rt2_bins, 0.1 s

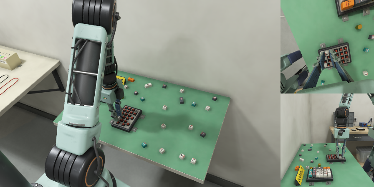R 387 211 51, 0 1 -100, 99 12 0, 21. Base. Camera -106 -338 847, 57 46 -69, 55 -83 -10

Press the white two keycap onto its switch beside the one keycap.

0 128 126 134 128 128 128 215 128 128 128
